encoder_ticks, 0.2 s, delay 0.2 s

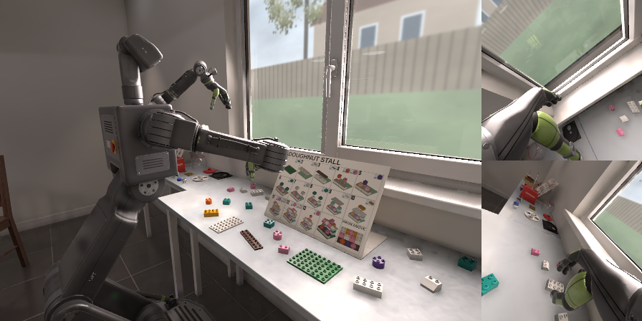R joints 70 36 -83 92 82 -36 -8, 527 -16 884, 8 22 -97, 48 84 23, 39, tips 15 20 124, 23 73 125, 6 74 125, -10 40 65, -21 39 59. L joints 106 43 -65 88 74 -99 40, 541 235 1217, 0 0 -100, -100 0 0, 96, tips 15 12 123, 21 -106 124, 4 -106 125, -13 -107 122, -28 -104 102. Torso joints 406. Base. Camera -240 -909 1234, 61 76 -22, 78 -63 -3
2847,2452,1107,3100,2982,1635,1960,39,15,20,124,23,73,125,6,74,125,-10,40,65,-21,39,59,3251,2537,1311,3048,2890,917,2506,96,15,12,123,21,-106,124,4,-106,125,-13,-107,122,-28,-104,102,406,0,0,2048

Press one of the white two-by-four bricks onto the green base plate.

2856,2233,1098,2741,3094,1510,1702,44,15,18,124,24,76,125,6,76,126,-10,41,66,-21,39,60,3251,2538,1311,3050,2891,916,2507,96,15,12,123,21,-106,124,4,-106,125,-13,-107,122,-28,-104,102,406,0,0,2048
